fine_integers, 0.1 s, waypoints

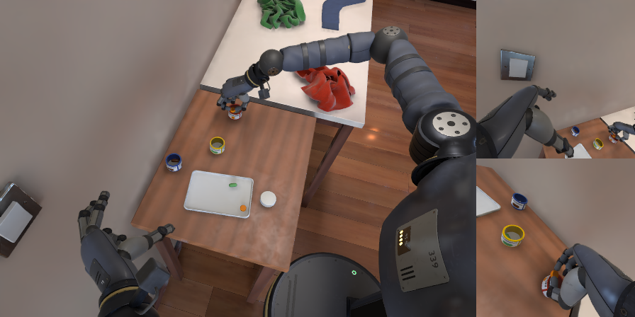R 543 -464 850, 0 0 -100, 99 15 0, 5, tips 18 31 107, 18 59 108, 7 44 67, -10 41 60, -22 40 55. L 609 58 1145, -3 -83 -55, -97 15 -17, 96, tips 15 12 123, 24 -105 124, 6 -106 125, -10 -40 66, -22 -39 60. Base. Camera 431 221 1628, 6 -54 -84, -98 -20 6
54292,-46352,85014,-20426,-23798,-30,518,1786,3129,10713,1843,5930,10845,663,4363,6726,-967,4106,6029,-2179,3983,5483,60859,5770,114464,14354,-18344,9536,9600,1506,1230,12298,2405,-10536,12436,590,-10616,12531,-980,-4001,6647,-2164,-3924,5973,0,0,0

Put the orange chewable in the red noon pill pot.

54141,-48046,84498,-20263,-24055,-10,0,1718,3232,10510,1943,5430,10545,661,4364,6716,-967,4206,5929,-2079,4083,5383,60893,5794,114442,14354,-18343,9536,9600,1503,1195,12310,2412,-10542,12433,596,-10618,12530,-967,-3967,6716,-2145,-3925,5959,-20,0,-7
